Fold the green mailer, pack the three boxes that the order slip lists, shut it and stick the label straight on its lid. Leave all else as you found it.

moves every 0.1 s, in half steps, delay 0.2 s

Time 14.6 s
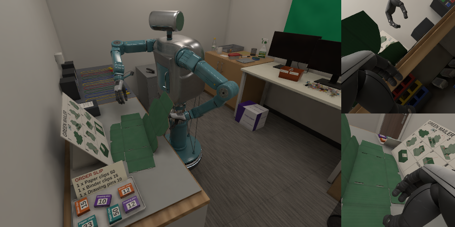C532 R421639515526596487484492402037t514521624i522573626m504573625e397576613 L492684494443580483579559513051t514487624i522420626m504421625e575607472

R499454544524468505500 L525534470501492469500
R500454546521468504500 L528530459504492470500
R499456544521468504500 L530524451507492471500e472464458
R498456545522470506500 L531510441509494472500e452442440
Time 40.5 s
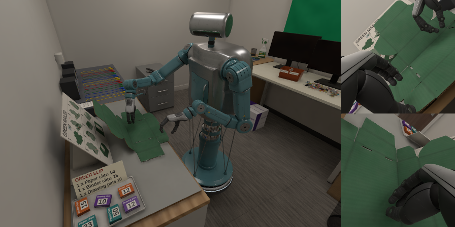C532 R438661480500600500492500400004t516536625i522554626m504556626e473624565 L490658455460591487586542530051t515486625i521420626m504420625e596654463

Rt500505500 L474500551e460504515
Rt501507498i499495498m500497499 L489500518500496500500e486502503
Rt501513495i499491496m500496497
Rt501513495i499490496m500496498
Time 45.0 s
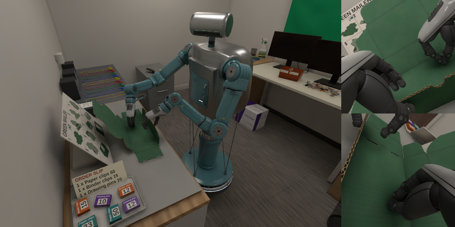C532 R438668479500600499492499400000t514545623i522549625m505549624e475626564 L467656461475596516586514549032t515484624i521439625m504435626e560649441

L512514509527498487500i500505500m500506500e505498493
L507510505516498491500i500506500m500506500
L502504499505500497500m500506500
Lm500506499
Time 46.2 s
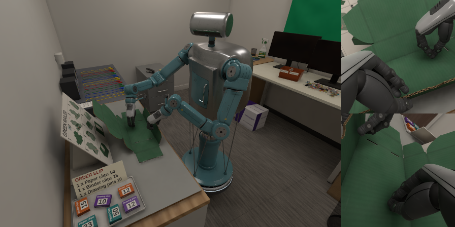C532 R438668479500600499492499400000t514545623i522549625m505549624e475626564 L470659463484592536586496550003t516470623i521455624m504449624e561649440

L497504499t502481493i499514493m500506497
L497504499t502479493m500507498
Lt503476491i498515492m501508497
Lt503475491
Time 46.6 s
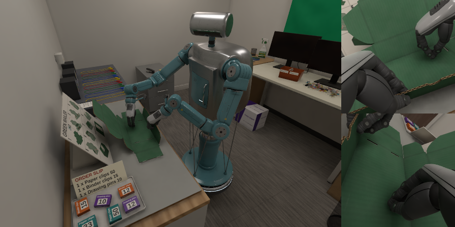C532 R438668479500600499492499400000t514545623i522549625m505549624e475626564 L470659463484592536586496550000t515468623i520457623m504451623e561649440

hold
L498508501m499507496
L498516501
R501504506 L500520500
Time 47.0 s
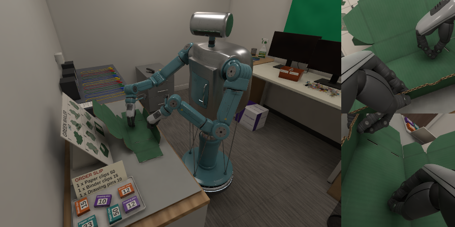C532 R438668479500600499492499400000t514545623i522549625m505549624e475626564 L470659463483592536586496550000t516468623i521457623m506452624e561649440

R501482506
R487466514497506495500
R467466528489516488500
R455476542484522484500
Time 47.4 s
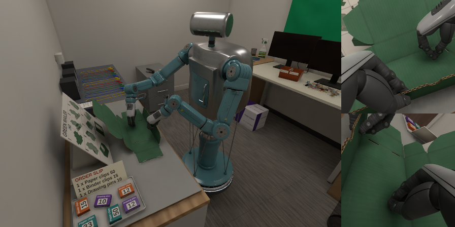C532 R438665481501600500491500400000t514546623i522549625m505549624e474625565 L470659463483592536586497550000t515469623i521458623m504452624e562649439

R452482545483524482500
R454482544482524480500
R454482544482524480500
R454482544483524482500t504516493i498488494m500495497
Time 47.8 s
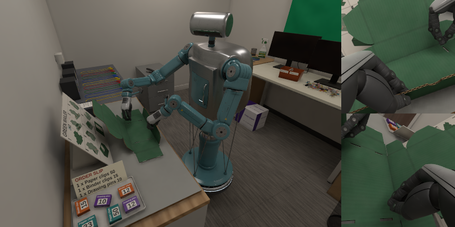C532 R429660489512598487475491404000t514546623i522549625m505549624e473625573 L470659463483592536586497550000t515469623i521458623m504452624e562649439

R454482544483524482500t502508496i499494497m499498499
R453484543483524482500t501499500i500499500m499501501
R451484539483524482500t500498500i500499500m499502501
R447488528483524482500i500499500
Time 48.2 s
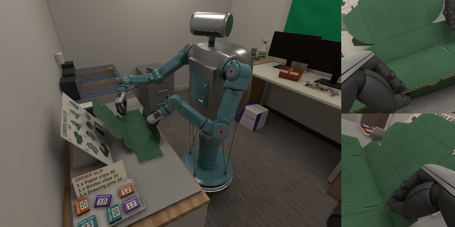C532 R420655498521593471457483412000t514545623i522550625m504549624e473625578 L470659463483592536586497550000t515469623i521458623m504452624e562649439

R440494511483524482500m500501500
R441506489483524482500
R447516475483524482500
R464530468485526481500m500499500
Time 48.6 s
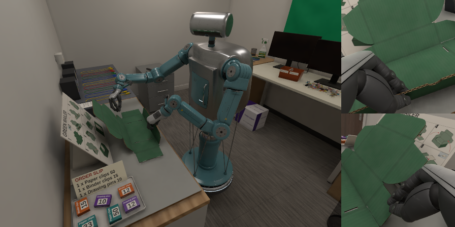C532 R409653502527585455439479423000t514542623i523551626m503551625e471622574 L470659463483592536586497550000t515469623i521458623m504452624e562649439

R482540464485526481500
R504542475489520488500m501499500
R526532492496514497500t501501500
R540514510502512503500i499498499
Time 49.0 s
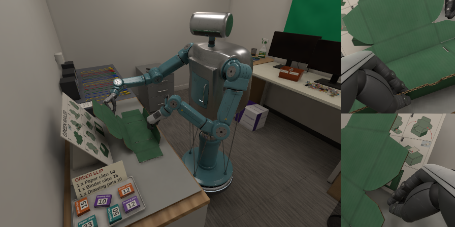C532 R403659495529575440424480438000t514542623i523551626m503550625e472623567 L470659463483592536586497550000t515469623i521458623m504452624e562649439

R549494518506514506500
R560492512510516506500
R564490500510518506500m500498499
R564490483509518508500
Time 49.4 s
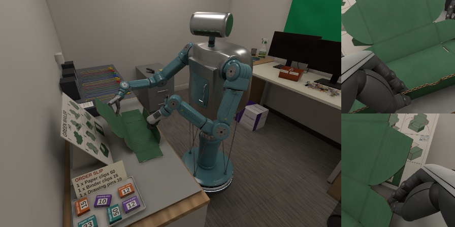C532 R411659497520577439418479446000t514544623i522551626m504551626e481634580 L470659463483592536586497550000t515469623i521458623m504452624e562649439

R558488472511520512500
R551494464511522512500
R543502455510524513500t502507497i499494498m500497498
R533510449507524517500t503517493i498488495m501494497
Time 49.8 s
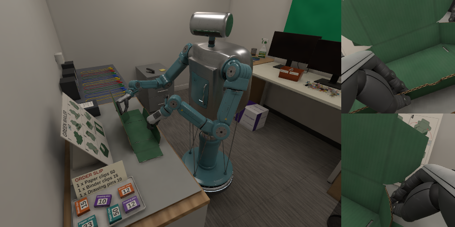C532 R423657494506583444413477457000t514542623i522551625m504550625e490641583 L470659463483592536586497550000t515469623i521458623m504452624e562649439

R521518444508522518500t504525488i498482491m501491495e544530439
R509526442509522520500e528516443
R496530445510524522500t505524489i498482491e514504447
R492522461508518518500e507498459
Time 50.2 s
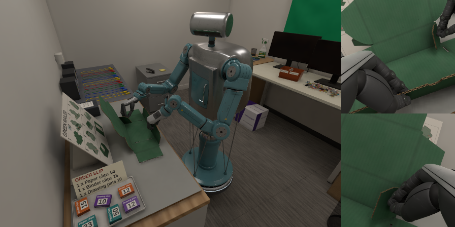C532 R429659484487585449410468471000t513545622i520549625m504550625e499647571 L470659463483592536586497550000t515469623i521458623m504452624e561649439

R495510482t505519491i500486493m500493496e503500480
R505480504503500496500t503510495i499492497m500496498e476490514
R517440522506494483500t503502498i502497499m500499499e449476531
R529420534509490475500t503497500i504499500m500501500e447470532
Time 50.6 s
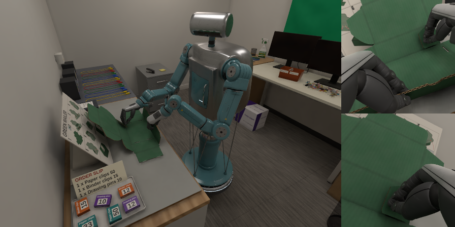C532 R428662477474585455411461478000t511546622i518550625m503550625e498647567 L470659463483592536586497550000t515469623i521458623m504452624e561649439

R537426541509488472500i501500500e457472526
R544448553511488471500
R551476570513486470500m500499500
R554494580512486468500
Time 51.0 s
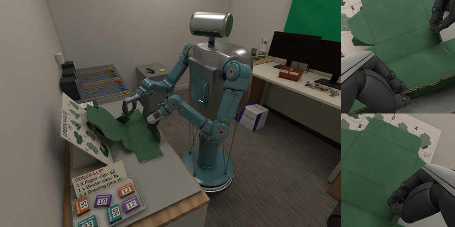C532 R435647485491591458407478471000t513543622i522550625m503551625e489641574 L470659463483592536586497550000t515469623i521458623m504452624e562649439

R556502583512486468500
R556504583512486468500
R556506583512486468500
R555518573510488474500
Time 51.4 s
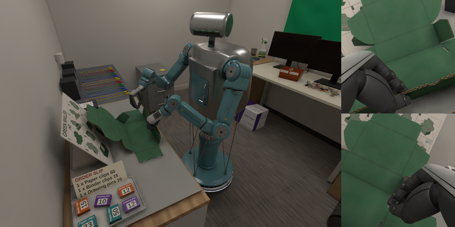C532 R448646502515593466408501461000t513542622i522550625m503551626e489640586 L470659463483592536586497550000t515469623i521458623m504452624e561649439

R549536555508492482500
R541556537505496488500i500499500m501499499
R535572522
R521568509t501501500
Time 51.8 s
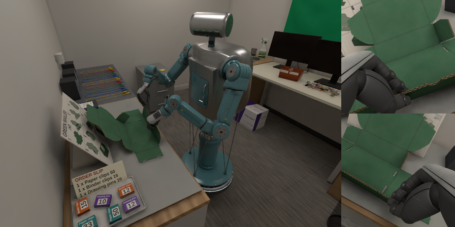C532 R460651516532591473412518456000t513542622i522551626m503551626e496642596 L470659463483592536586497550000t515469623i521458623m504452624e562649439

R502552499
R477528492499500503500
R457504490m500498500
R446488485498502505500
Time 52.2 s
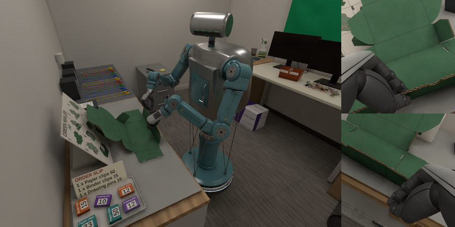C532 R463663518533591474412519456000t513542622i522550626m504551625e502644599 L470659463483592536586497550000t515469623i521458623m504452624e561649439

R444484481497504506500t501501500
R449486474496504509500m500499499
R454486466495504512500
R464488456495506512500i500499500
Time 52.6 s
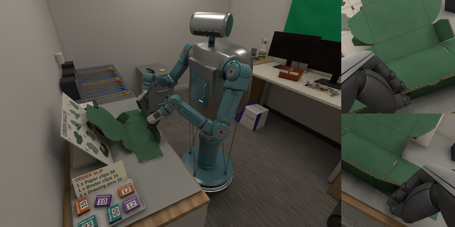C532 R452661514529591471411515457000t513542623i522550626m504550626e496642594 L470659463483592536586497550000t515469623i521458623m504452624e561649439

R473488448493506513500
R488490442494506515500
R502496442497504511500
R516498443497504506500
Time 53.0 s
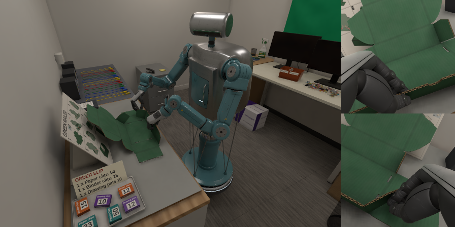C532 R445659505519592467409505460000t513542623i522549625m504550625e494643586 L470659463483592536586497550000t515469623i521458623m504452624e561649439

R527502446
R538506453
R546510463i499496499
R538510478t502506498m500497498
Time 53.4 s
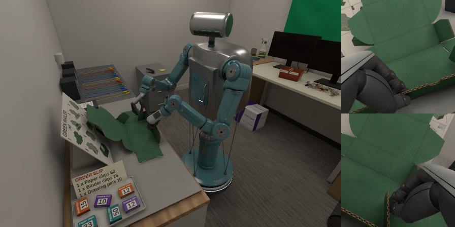C532 R449658493515593465408500462000t513542623i522550626m504550625e496645577 L470659463483592536586497550000t515469623i521458623m504452624e561649439

R517506490t503515494i498489495m501494497
Rt505525489i497484492m501491495
Rt505525489i497484491
R500502500i497486492
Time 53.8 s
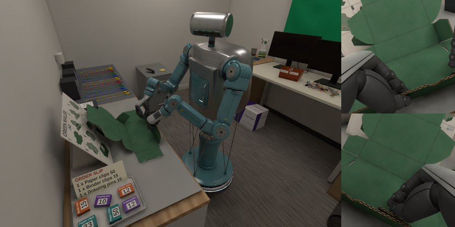C532 R455659489515592465408500462000t513544622i522547624m504550625e498647575 L470659463483592536587497550000t515469624i521458623m504452624e562649439

hold
Rt505520490i498486493m501491495
Rt504512494i499491496m500493497
Rt503504498i500496499m500496499
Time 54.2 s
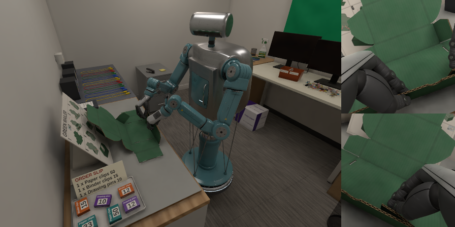C532 R455659489515592465408500462000t512548622i521547624m504551626e498647575 L470659463483592536587497550000t515469624i521458623m504452624e562649439

R492476502t502496501i501501501m500499500
R483436507t501496501i500502501
R474422526492500498500t501495501i500503501m500502500
R466442554479500491500t500488501i500511502m499510501
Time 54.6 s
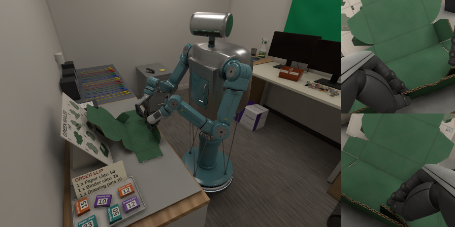C532 R453653490515592465408500462000t513544622i523549625m503551626e495645574 L470659463483592536586497550000t515469624i521458623m504452624e562649439

R464476575472500486500t500480501i501518502m499518501
R467506585469500485500t500481501i500519501m501518501
R471528587468498488500t501488500i500515499m501511499
R474542588468500488500t501495500i499508498
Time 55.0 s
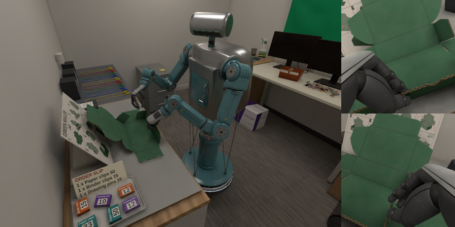C532 R447646503522583449408500462024t513527624i523565628m502567627e497645587 L470659463483592536586497550000t515469624i521458623m504452624e562649439

R476550584469500485500i499502499m501501499
R474552581469500485500i499500499
R472552580467500486500t501501501i499499499
R472550580467500486500 Lt503474490i498512493
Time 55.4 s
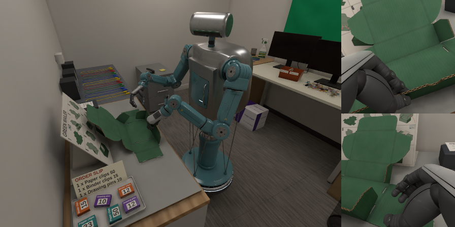C532 R442655521529566431408500461035t514522624i522572626m504571626e508645602 L470659463483592536586497550000t515469624i521458623m504452624e562649439

R474548581469500485500
R477548582470500487500
R485536559476500490500
R493516525
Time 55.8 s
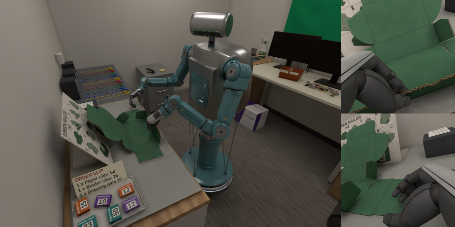C532 R437664539534545418408500461033t515523625i522571625m504571626e512645606 L470659463483592536586497550000t515469624i520458623m504452624e562649439

R497504504
hold
R499500498
R499500498500500500500
L500514500502498495500
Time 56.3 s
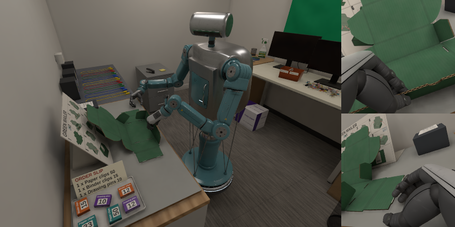C532 R436666542535540416408500461033t515523625i522571625m504571626e511645605 L470659463483592536587497550000t515469624i520458623m504452624e561649439

R499502498 L494496497506498485500
L485478494510500476500e445474483
L480462493512500473500e425456469
L476456490514500467500i498515492e419444465
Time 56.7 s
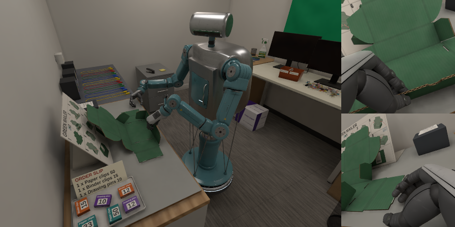C532 R436666542535540415408500461033t515523625i522571625m504571626e511646605 L469659463489592538586490550000t515468623i520457623m503451624e555647438

L474458490514500464500e418438473
R502502495 L474464490513500470500e431440479
R510502476 L484478493508500482500e461464488
R518500458
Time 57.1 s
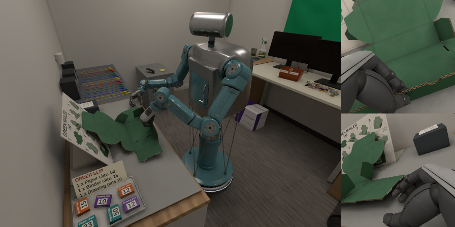C532 R436666542535540415408500461033t515523625i522571625m504571626e512646605 L465650461510588547580465548000t515468623i521457623m503452624e539634432

R521500452
R518500455 L503504501497500504500
R512500473 L512516505494500515500
L521530509490500524500
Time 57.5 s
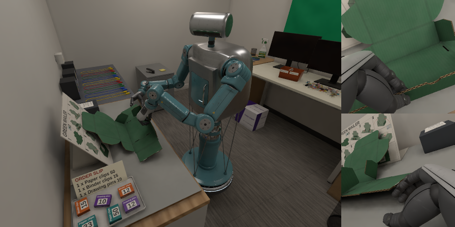C532 R440666533535540416408500461033t515523625i522571625m504571626e514648602 L464648461515586549579460547000t515468623i521457623m503452624e538633432

L524536510487500530500
L524538510487500530500
Ri499500501 L521540509487500530500
L519540510488500527500
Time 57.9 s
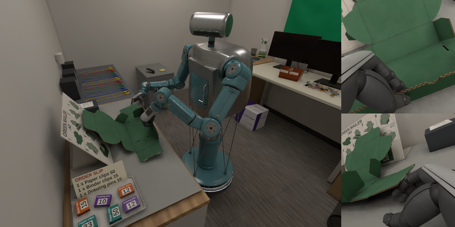C532 R441666531535540415408500461033t515523625i522571625m504571626e515648602 L467654462498591542584479550000t515468623i521457623m503452624e551641431

L513532507493500516500
R497494499i500499500 L505524502
R494476494i500499499 L502522499501500497500
R493458488503500501500
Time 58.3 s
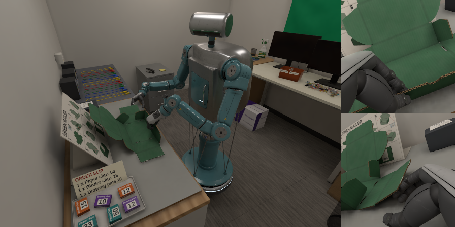C532 R441666531535540415408500461033t515523625i520571626m504571626e514648602 L470659464483592536586497550000t515468623i521457623m503452624e560645431

R494450481507498505500
R497452474509496511500i501501500
R498460471508492518500i501502500 L501520497
R499466470506488527500t501499500i501503500
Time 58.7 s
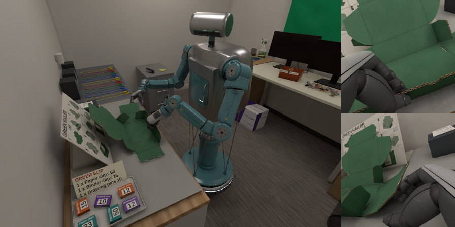C532 R440657528535544417408499461032t515523625i520569625m504571626e511646604 L470659464483592536586497550000t516469623i521457623m504452624e561645431

R499470470505484529500
R500474468506484531500t500498500i501504501m500501500
R500478468506482531500t500499500
R501478465505482529500
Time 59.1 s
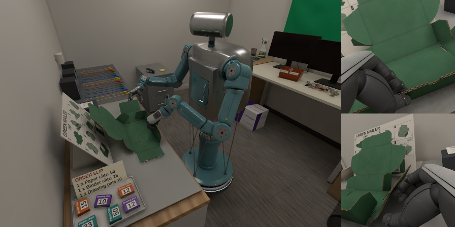C532 R440651523533554423414484452034t515522625i521571625m504571626e507645602 L470659464483592536587497550000t516469623i521457623m504452624e561645431

R501482465504482528500i500502500
R503484464506480527500t500499500i500503500m500501500
R502488462507480528500
R500490463508480527500t500498500i500504500m500502500
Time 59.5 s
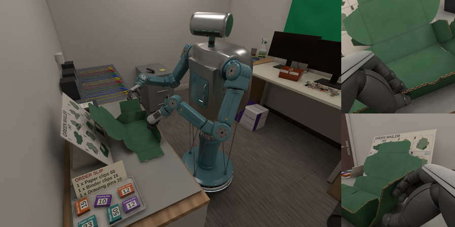C532 R440647516530564429427468440036t515521625i522573625m504572626e501644599 L470659464483592536587497550000t516469623i521457623m504452624e561645431

R502492462509478525500
R502494462509478525500i499503500m500501499
R499496462509478525500
R505490465508478523500
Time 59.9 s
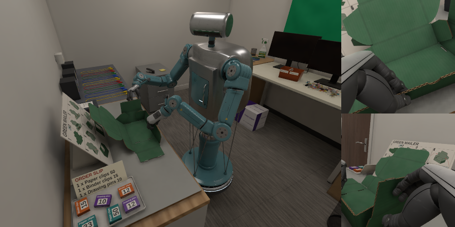C532 R441645508527574438444459427040t515520625i521575625m504574626e495642594 L470659464483592536587497550000t516469623i521457623m504452624e561645431

R526468474i500501500
R548444482502496503500
R555432487e502500503
R552440487502502499500t500504500i501498500m500497500
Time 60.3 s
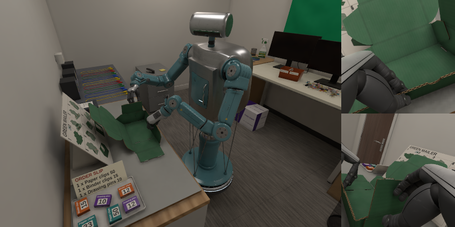C532 R445640502523580445459457420040t515520625i520576625m504574625e491640592 L470659464483592536587496550000t516469623i521457623m504452624e561645431

R539476487504514495500t500505500i501496500m500496500
R523510487508526491500t500505500i500495500m500496500
R514524488510530490500i500495500m500497500
R513526486510532490500i500496500
